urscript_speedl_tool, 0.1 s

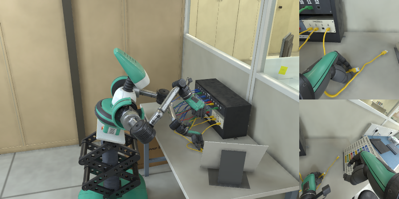R 275 728 1393, 11 98 17, 85 0 -53, 15, tips 15 26 125, 15 68 126, 6 44 74, -10 40 66, -21 39 60. L 324 1001 1487, 35 81 -46, -82 3 -58, 1, tips 15 -34 124, 16 -57 126, 7 -44 66, -10 -41 58, -22 -41 53. Base. Camera 1776, 0 41 91, 100 0 0

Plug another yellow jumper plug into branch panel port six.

speedl(in_tool([0.000, 0.000, 0.000, 0.00, 0.00, 0.00]), a=5) # right
rq_move(216) # right
set_thumb([0.000, 0.000, 0.000]) # right
set_index([0.000, 0.000, 0.000]) # right
set_middle([0.000, 0.000, 0.000]) # right
set_ring([0.000, 0.000, 0.000]) # right
set_little([0.000, 0.000, 0.000]) # right
speedl(in_tool([0.005, 0.003, -0.034, 0.00, 0.00, 0.00]), a=5) # left
rq_move(255) # left
set_thumb([0.000, 0.000, 0.000]) # left
set_index([0.000, 0.000, 0.000]) # left
set_middle([0.000, 0.000, 0.000]) # left
set_ring([0.000, 0.000, 0.000]) # left
set_little([0.000, 0.000, 0.000]) # left
set_base([0.000, 0.000, 0.00])
